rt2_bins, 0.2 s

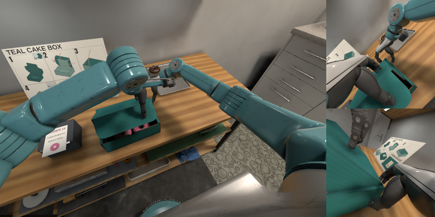R 607 -110 66, -16 40 -90, 64 74 21, 62, tips 15 8 124, 21 85 125, 4 85 125. L 475 -71 174, -12 0 -99, -99 8 12, 86, tips 14 4 125, 21 -97 125, 4 -96 125. Base. Camera 155 -28 535, 59 -24 -77, -37 -93 0

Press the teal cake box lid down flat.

0 128 128 128 128 128 128 89 128 128 128 128 128 128 128 128 128 136 128 119 129 111 130 32 128 128 127 128 128 128 128 128 128 128 128 128
